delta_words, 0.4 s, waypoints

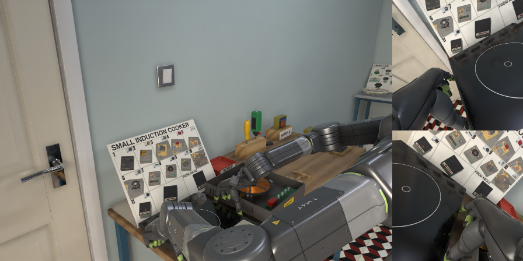R 99 598 901, -5 100 -1, -70 -3 71, 72, tips 14 -13 123, 15 104 124, 6 44 74, -10 40 66, -21 39 60. L -96 598 701, 12 98 16, 72 3 -69, 72, tips 12 12 122, 14 -106 124, 6 -43 75, -10 -40 66, -21 -39 60. Base. Camera 627, -1 32 95, 100 2 0

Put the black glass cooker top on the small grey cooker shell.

R left 5 up 55 near 5 tipnear 1 close 15t511505502i503502499m500500500r500500500l499500500 L right 5 up 50 away 5 cw 1 tipright 1 close 1t511500501i506501501m500500500r500500500l500500500 B500500499
